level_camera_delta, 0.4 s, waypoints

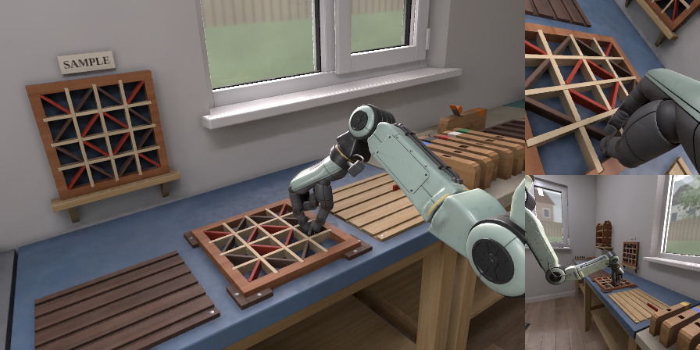R 75 425 750, -1 100 -1, -92 -1 40, 0, tips 19 45 148, 22 66 150, 8 54 76, -13 52 68. Base. Camera 449, -3 37 93, 100 9 0

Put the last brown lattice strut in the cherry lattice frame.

R500504500500500501500t502509497i502489496m500500500r500500500 B500500500
